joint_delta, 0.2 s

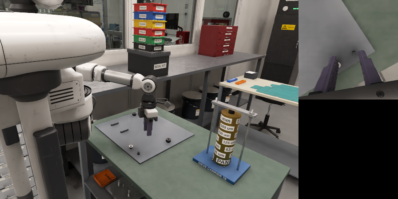R joints -69 102 88 129 79 84 -31, 607 24 967, 0 0 -100, -48 -88 0, 36. Torso joints 664. Base. Camera 8 -515 1440, 69 62 -37, 68 -73 4

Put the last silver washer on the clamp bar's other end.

R417472531533546490546500 T501
